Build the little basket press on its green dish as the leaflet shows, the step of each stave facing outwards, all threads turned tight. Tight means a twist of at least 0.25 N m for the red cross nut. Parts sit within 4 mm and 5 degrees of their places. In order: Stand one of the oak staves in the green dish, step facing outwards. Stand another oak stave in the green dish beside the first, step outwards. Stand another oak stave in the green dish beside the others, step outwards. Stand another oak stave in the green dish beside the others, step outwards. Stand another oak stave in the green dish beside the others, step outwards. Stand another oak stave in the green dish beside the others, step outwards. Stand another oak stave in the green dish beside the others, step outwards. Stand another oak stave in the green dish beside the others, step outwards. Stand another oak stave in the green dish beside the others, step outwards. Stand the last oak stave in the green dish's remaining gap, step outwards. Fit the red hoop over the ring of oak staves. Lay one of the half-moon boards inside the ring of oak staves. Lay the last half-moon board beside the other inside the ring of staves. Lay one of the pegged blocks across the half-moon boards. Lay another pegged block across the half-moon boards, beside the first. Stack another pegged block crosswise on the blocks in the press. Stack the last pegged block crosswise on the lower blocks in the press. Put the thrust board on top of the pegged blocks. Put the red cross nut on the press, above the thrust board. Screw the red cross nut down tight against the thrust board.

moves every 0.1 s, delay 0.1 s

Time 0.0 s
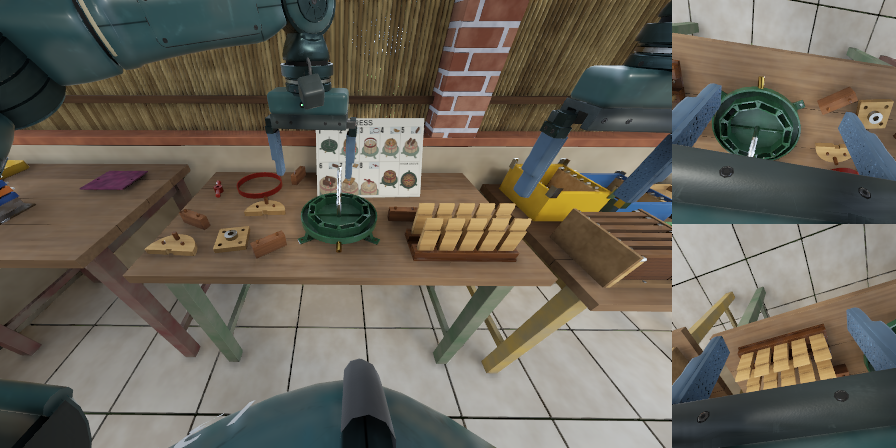C540 R575539309501600500400501510110e612487244 L491548342500600500400500509110e426504305

hold
R500497500 L500497500
R500491500e500491500 L500491500e500491500
R500482500e500482500 L500482500e500482500
R500476500e500478500 L500477500e500478500
R500475500e499478500 L500475500e501478500
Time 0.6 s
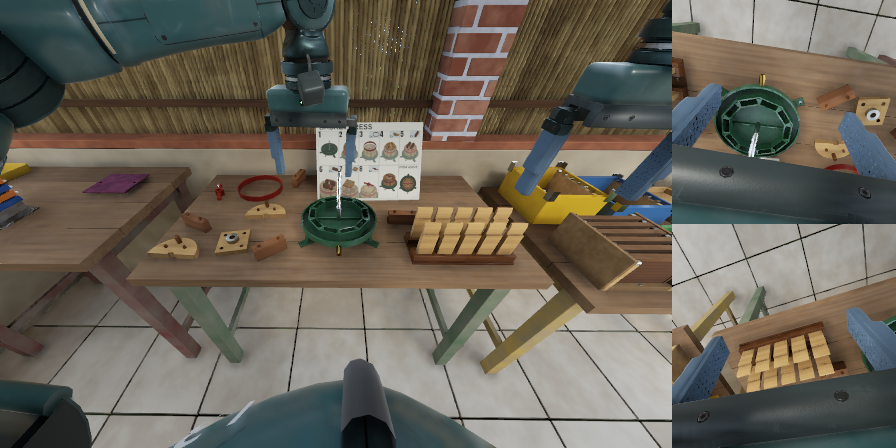C540 R575537309501600500400501510110e612487244 L491547342500600500400500509110e426504305

R500478500e499478500 L500477500e501478500
R500480500e500479500 L500480500e500479500
R500485500e501481500 L500485500e499481501
R500493500e502489500 Le499489501
hold
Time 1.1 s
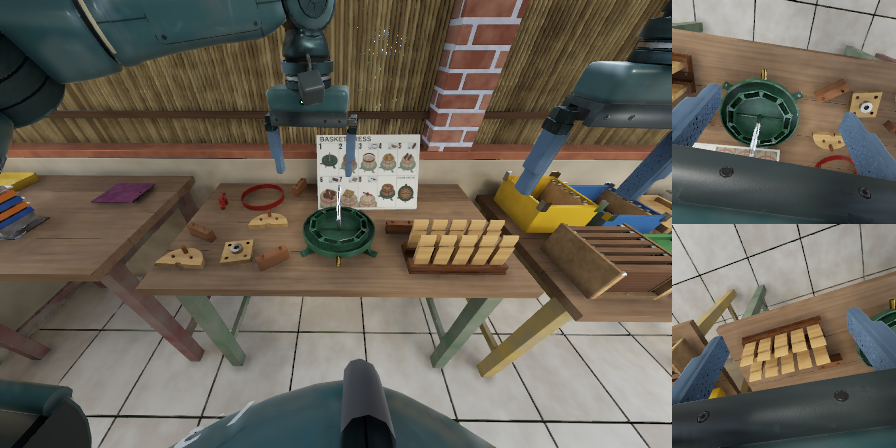C540 R575539309501600500400501510110e612487244 L491548342501600501400500509110e426504305

hold
hold
hold
hold
R501500500500501500500
R506499499501503500500
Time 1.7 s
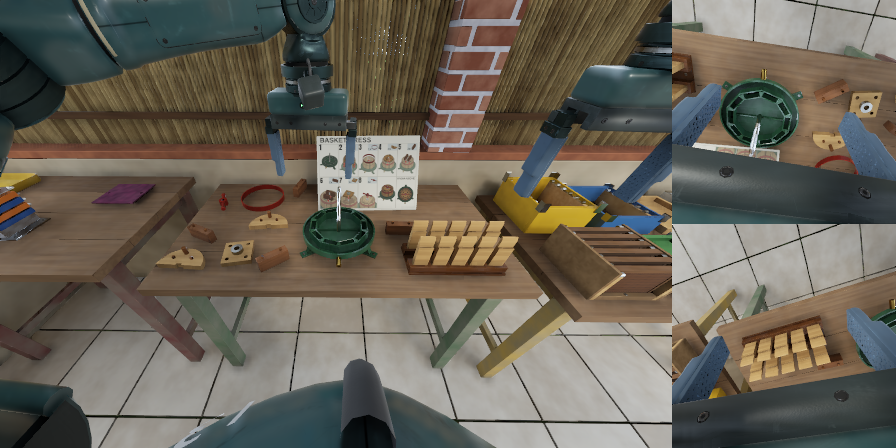C540 R575539309501600500400501510110e612487244 L491549342500600500400500509110e426504305

R512499498501506500500
R518499496501510501500
R523498495502514501500
R529499494503517501500e511508480
R532501491503519502500e512511477
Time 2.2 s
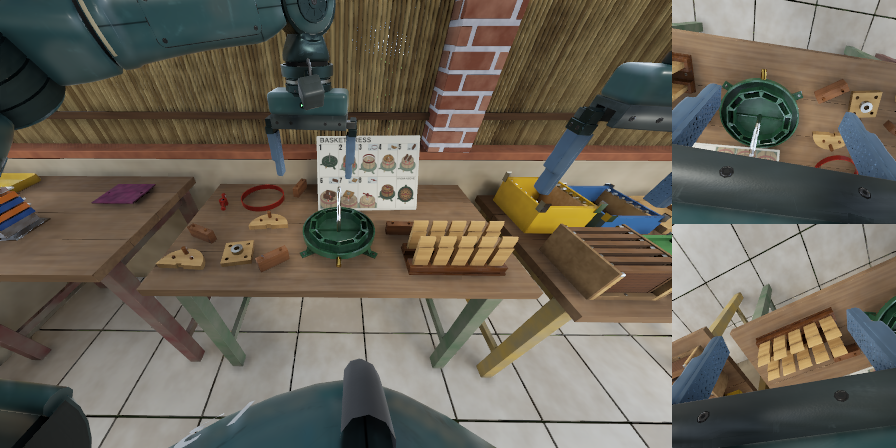C540 R584538307500600503404499528110e617491237 L491549342500600500400500509110e426504305

R535503489502522503500e515516476
R536507488502524504500e516520476
R536511487501525505500
R533516485500525506500
R530521486500525507500
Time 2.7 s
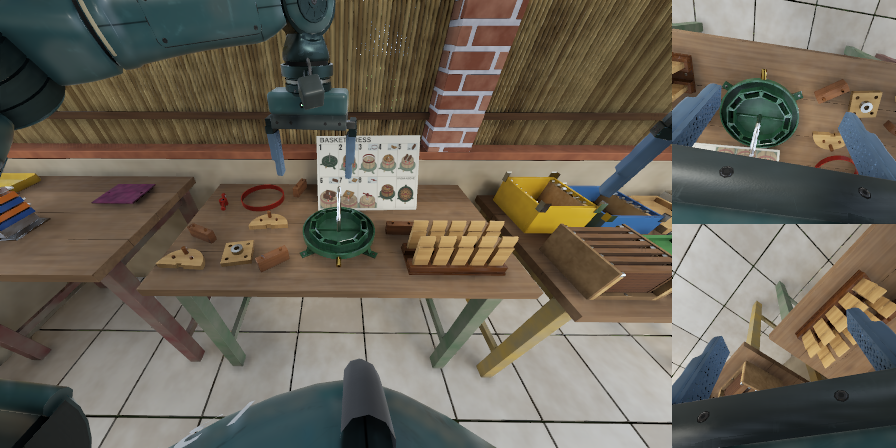C540 R604542301494599508426490566110e626503224 L491548342501600500400500509110e426504305

R525526488499525508500
R518530491497524509500e515539489
R510533495496523510500e514543496
R502535499495521509500e512544502 L500500500
R495535503494518508500e509542509
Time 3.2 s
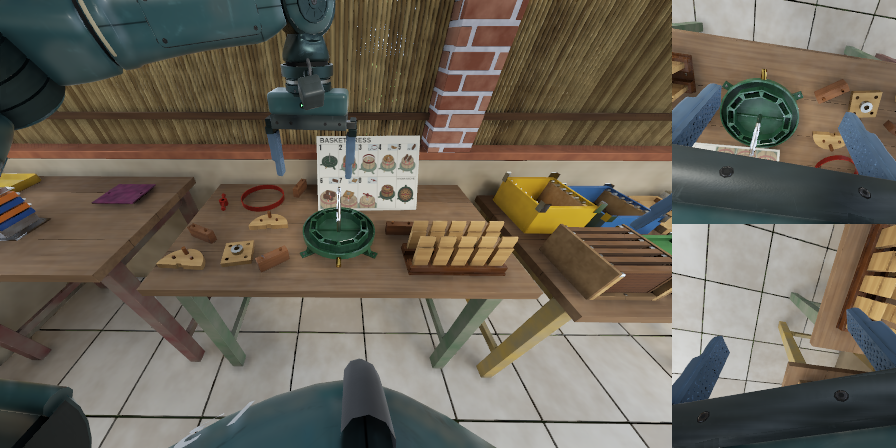C540 R614558296480598510466484592110e634526219 L491549342501600500400500509110e426504305

R487534508493515508500e508540517
R480531513492513506500
R474528516492511504500e502534530 Le500500500
R471524518493509502500e499529533
R468518519494507499500e497521535
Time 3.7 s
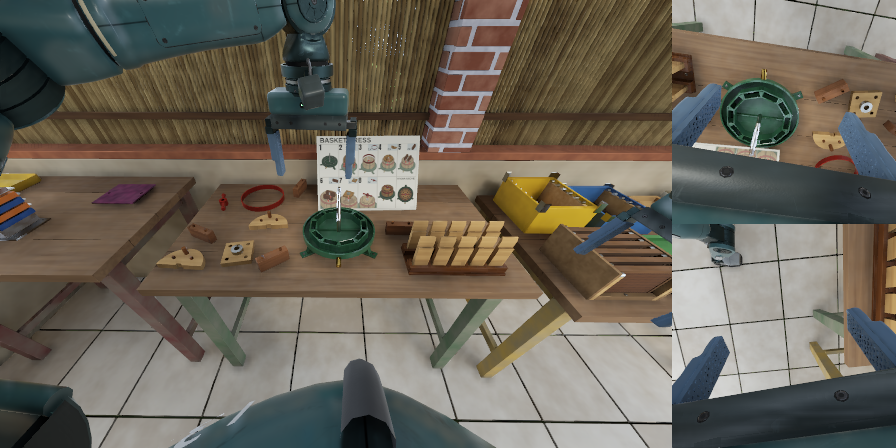C540 R604575302471596503492495600110e636546233 L491548342500600500400500509110e426504305

R466514519495506497500e494515538
R467510519496505496500e492511538
R469507517497504494500e491506536
R470504516498504493500e490500535
R473501514499503492500e489496533
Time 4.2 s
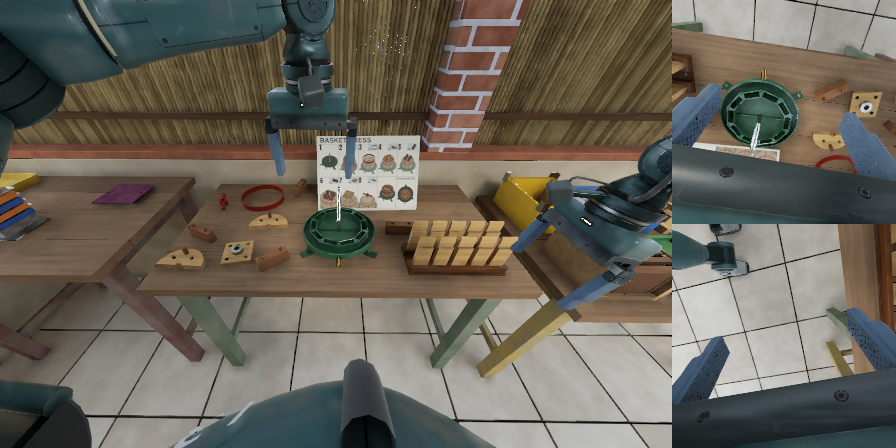C540 R587581312480598497502503600110e631551253 L491548342500600500400500509110e426504305

R477499512500502492500e489494529
R480498510501502492500e489492526
R483498509501503493500e490491522
R487498507501502494500e491492518
R491498505502501494500e492493514
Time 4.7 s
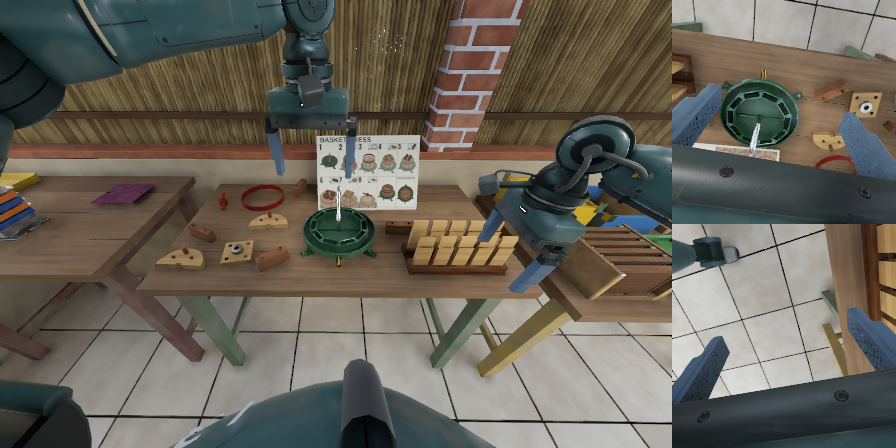C540 R575580319494600498508502600110e626546267 L491548342500600500400500509110e426504305

R493498503502501496500e494495510
R496499502501501498500e497496505
R499500501
hold
hold
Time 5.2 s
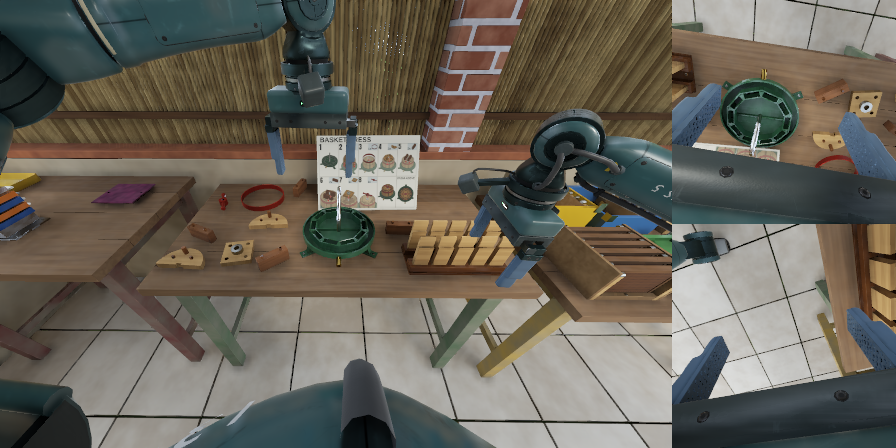C540 R573580320500600500509500600110e624545269 L491548342500600500400500509110e426504305

hold
B502500500
B509500502
B522501505
B535502508
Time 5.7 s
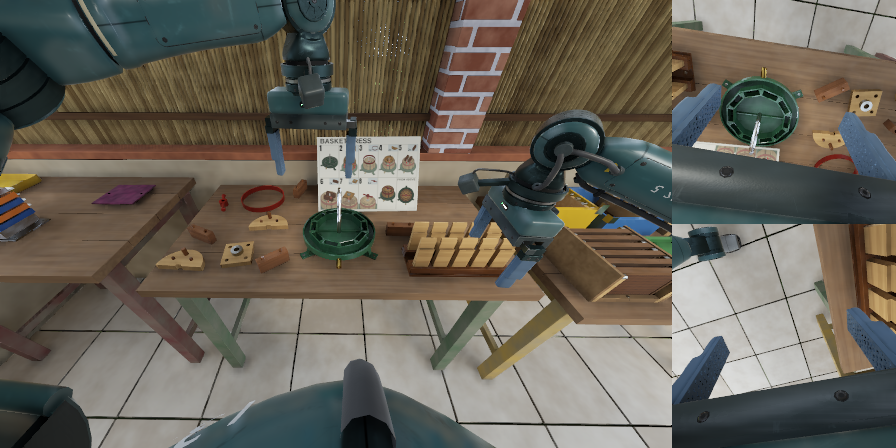C540 R573580320500600500509500600110e624545270 L491548342500600501400500509110e426504306

B546502510
B555502511
R500500501 B560502512
B561503513
B559503513
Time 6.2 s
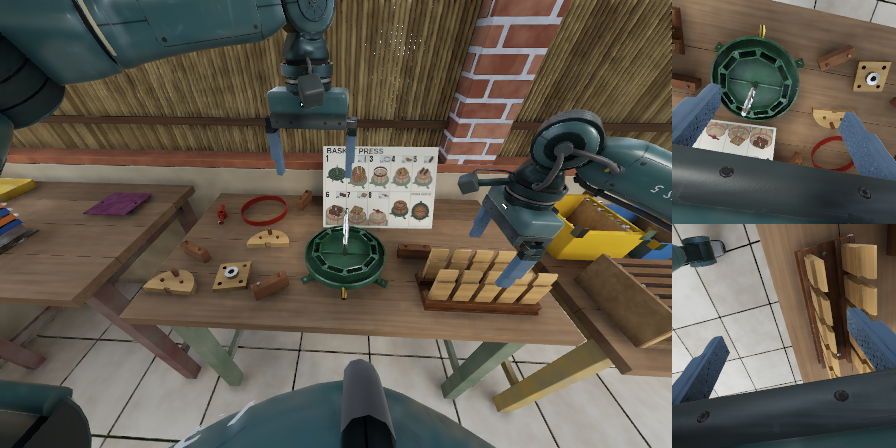C540 R573580320500600500509500600110e624545269 L491548342500600500400500509110e426504305

B554502512
B546501510
B535501508
B522501505
B509501502
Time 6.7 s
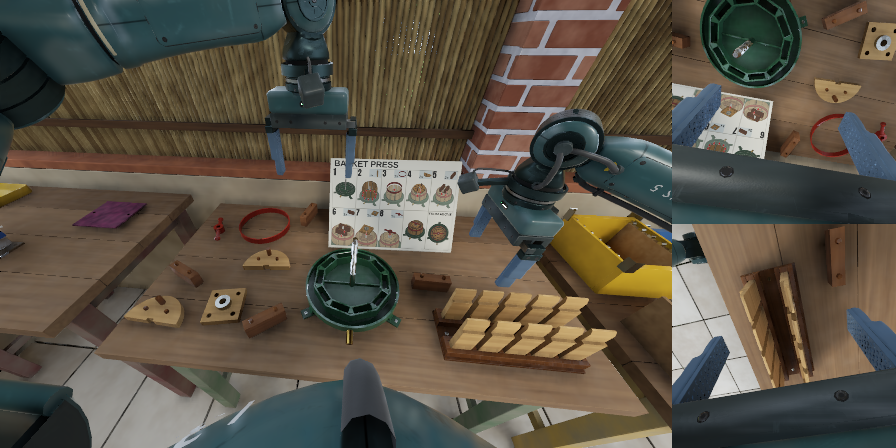C540 R573580320500600499509501600110e624545269 L491548342500600500400500509110e426504304

hold
hold
hold
hold
hold
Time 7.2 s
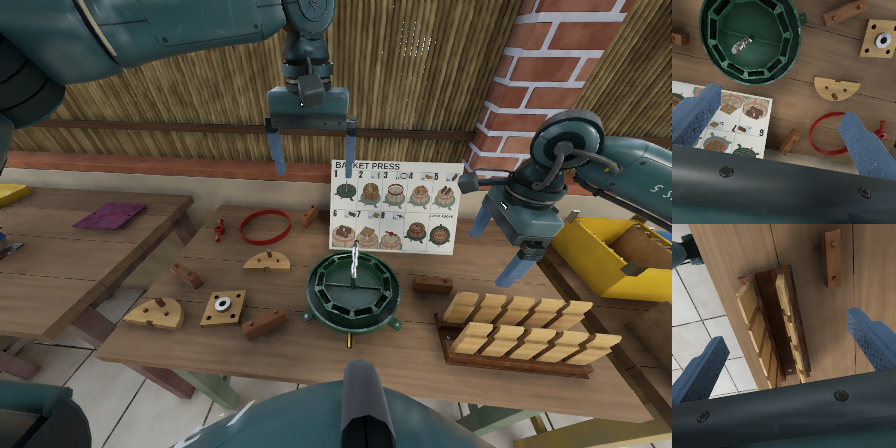C540 R573580320500600500509500600110e624545269 L491548342500600500400500509110e426504305

hold
R502506502500500500460 L494500498
R503513504500500500460 L486501495
R502524503500499500460 L473502491
R500534501500500500460 L461505486
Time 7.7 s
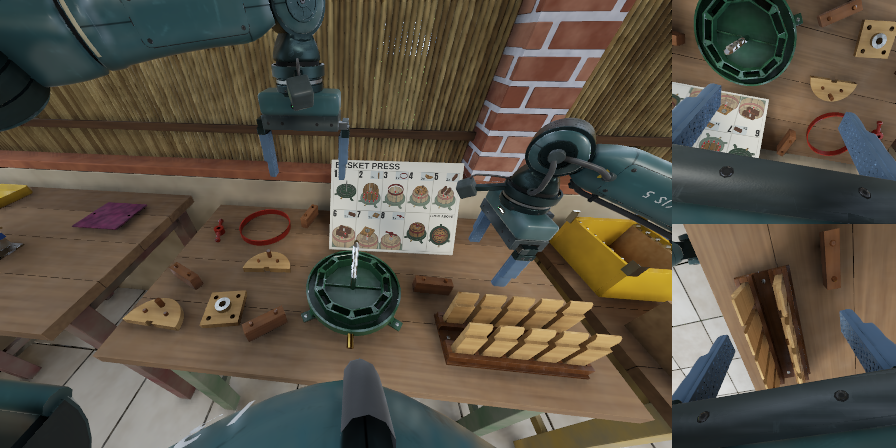C540 R574586321500600500509500600089e624547269 L485549339500600501400500509110e420505303

R499539500500500500460 L449515482e451510481
R500537500501500500460 L443525480e446516476
R500528499500500500460 L441536479e445525472
R500517499500500500468 L441545479e448530468
R500508500 L440549479
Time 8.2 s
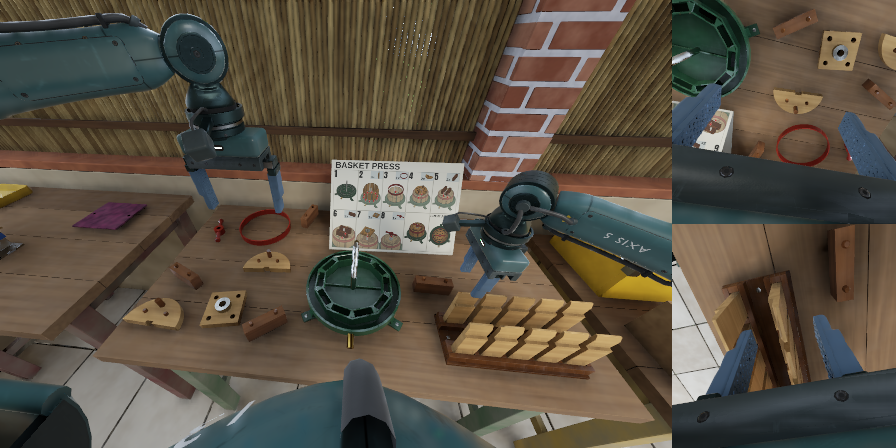C540 R574602321500600500509500600044e625553267 L454565329501600501400501509110e390516289

L442548480
L448544481
L457537484
L469526489
L481515494
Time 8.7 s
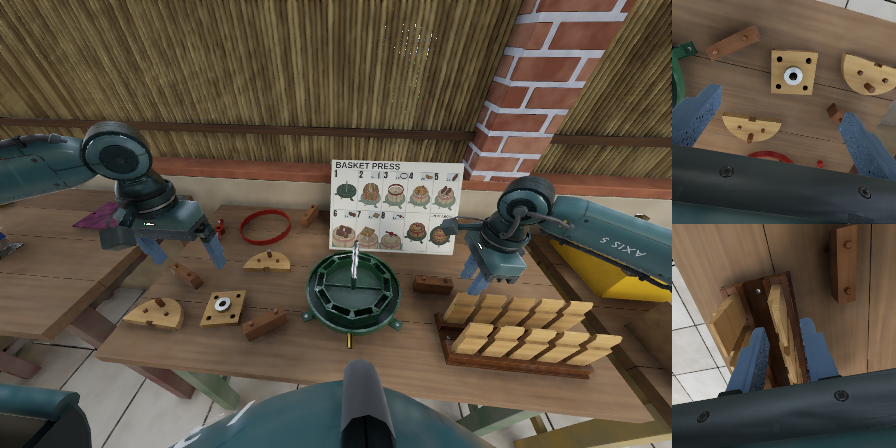C540 R574603321500600500509500600030e625553267 L429586319501600501400501509110e373533268

L492507498
hold
L500500500
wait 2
R502503498
R505507496
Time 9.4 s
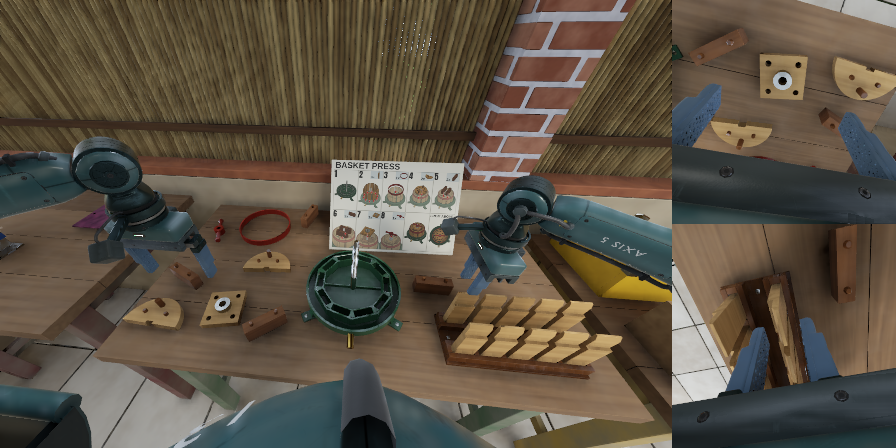C540 R574603321500600500509500600030e625553266 L426588319500600500400500509110e372534267

R506514495
R504520497
R502523498
R500523499
R500518500
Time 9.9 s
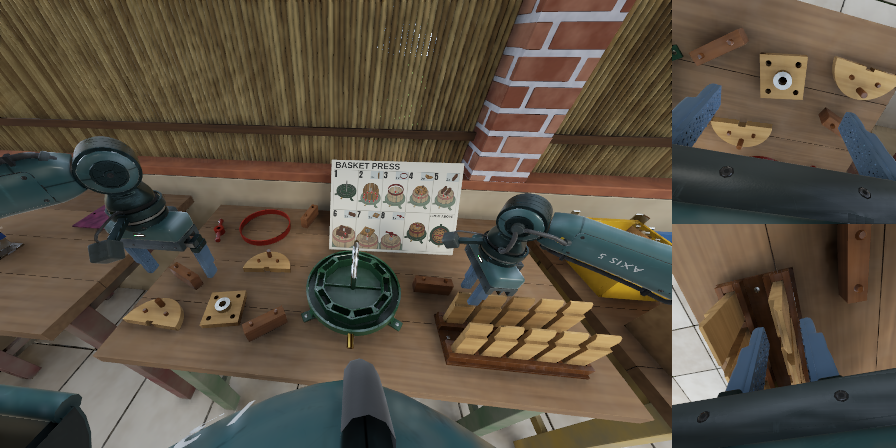C540 R576613319500600500509500600030e626557264 L427588319500600500400500509110e372534267

R500511500500501500470
hold
R500501500
hold
hold
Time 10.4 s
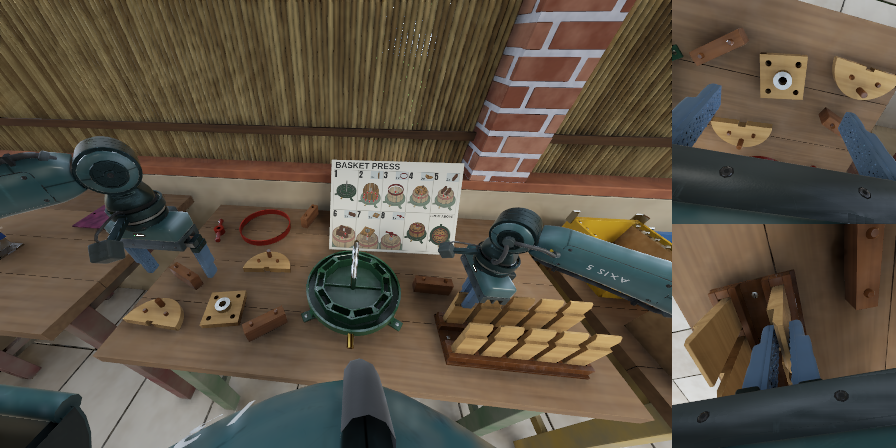C540 R576617319500600500510500600008e626558264 L427588319500600500400500509110e372534267

hold
R500499500
R500495500
R500488500
R498476500
R494466498500502500500
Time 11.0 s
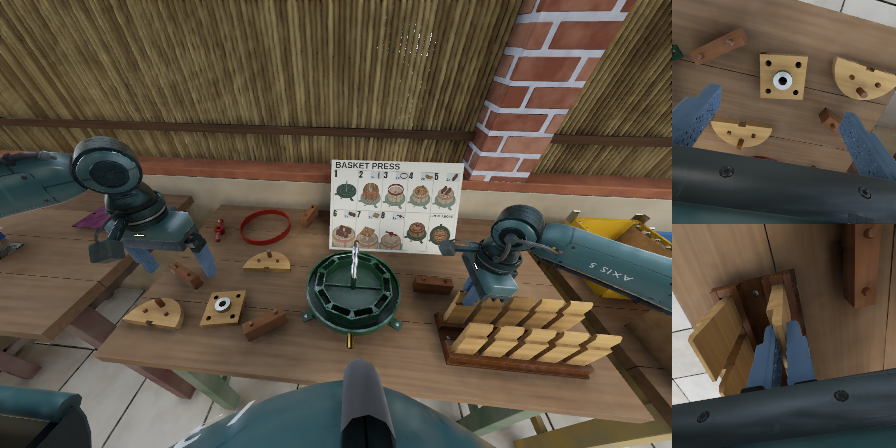C540 R576613319500600500510500600007e626556264 L427588319500600500400500509110e372534267

R483463494500508500500
R470466491500514500500
R456475489499521500500e484495527
R444486488499527500500e475499536
R439494492499530500500
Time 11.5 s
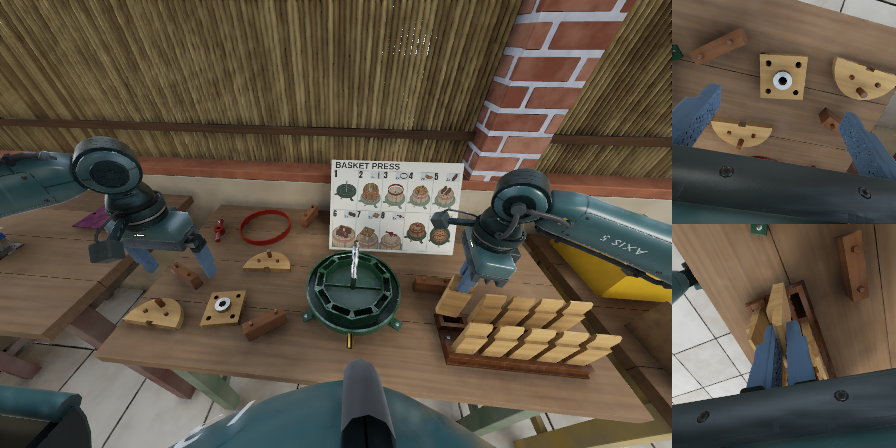C540 R560596315500600500535500594007e619553276 L426588319500600500400500509110e372534267

R439499497499531501500
R440500503499532501500
R441500509500533501500
R443500517500533500500
R444500522499532500500e448492528
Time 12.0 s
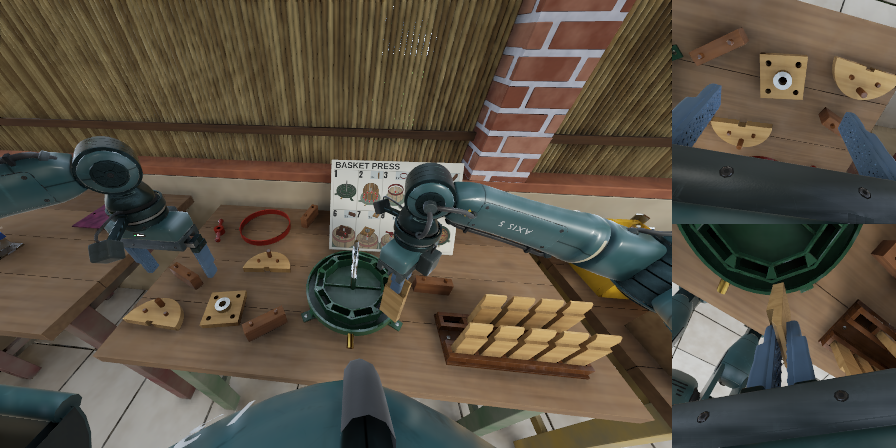C540 R527596317500600500582500558007e593556296 L427588319500600500400500509110e372534267

R445500528500532501500e447484524
R448500534501531501500
R455500537500528500500
R463500535500525500500
R475500527501518501500
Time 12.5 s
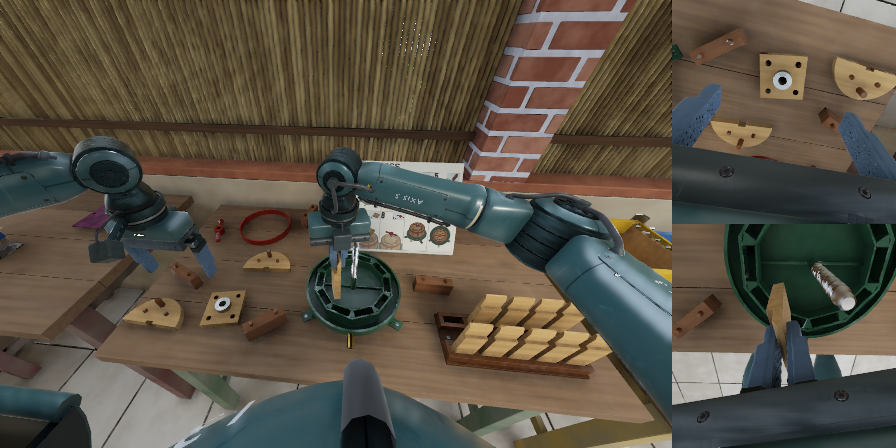C540 R499596334501600499600499505007e565550305 L427588319500600500400500509110e372534267

R485500518501510501500
R494500509501505500500
R499500503
hold
hold
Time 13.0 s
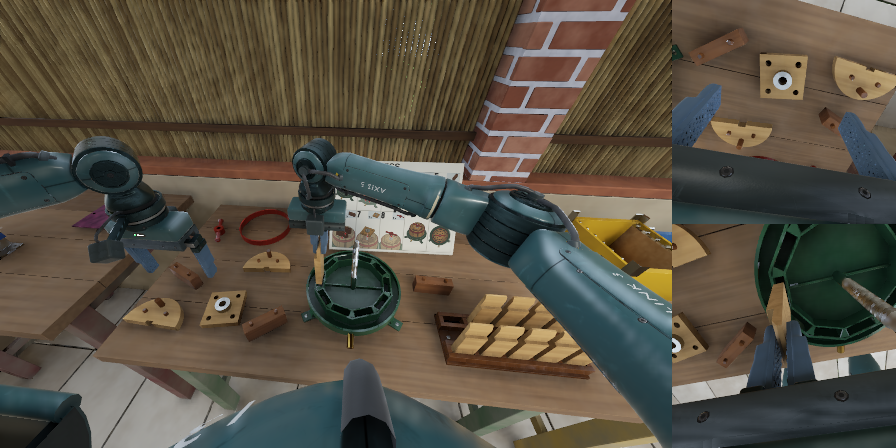C540 R493596340501600500600499490007e559549306 L427588319500600500400500509110e372534267

hold
R500500501
R500500503501501500500
R500502502
R500504500
